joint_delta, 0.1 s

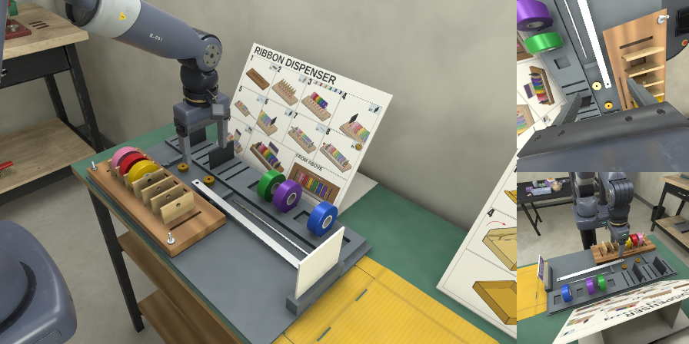R joints -4 39 83 1 58 94, 533 35 147, -1 1 -100, -100 0 1, 86. Torso joints 539. Base. Camera 121 -549 637, 55 56 -61, 72 -70 1

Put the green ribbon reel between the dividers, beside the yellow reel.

R544546428497525458500 B500500500
